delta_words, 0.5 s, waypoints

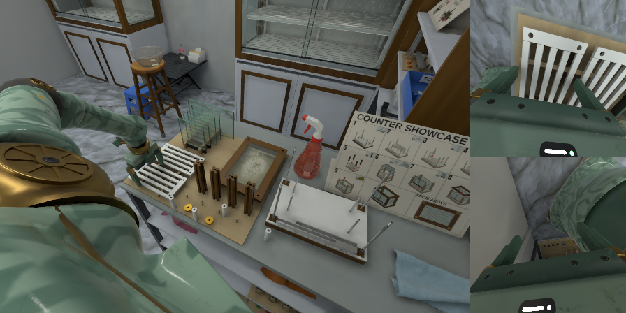R 158 877 -284, 1 100 1, -91 1 42, 110. L -324 616 533, 0 100 0, 48 0 88, 110. Base. Camera 1518, 0 71 71, 100 0 0

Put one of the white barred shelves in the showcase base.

R right 0 L right 1 down 10 tipaway 0 B500500500
